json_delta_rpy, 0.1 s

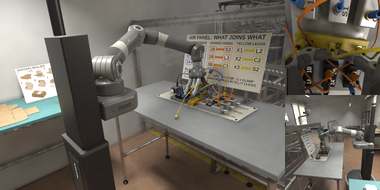R 698 -31 67, -6 -14 -99, -100 -5 7, 20, tips 0 -23 158, 30 119 162, 0 20 160, -30 122 160. Base. Camera -375 -801 521, 58 75 -32, 77 -63 -8

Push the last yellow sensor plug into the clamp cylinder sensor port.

{"arm": {"grip": 0.16, "thumb": {"thumb_x": 0.0, "thumb_y": -2.8, "thumb_z": 0.4}, "index": {"index_x": 0.0, "index_y": 1.8, "index_z": -2.0}, "middle": {"middle_x": 0.0, "middle_y": 3.8, "middle_z": 0.1}}}
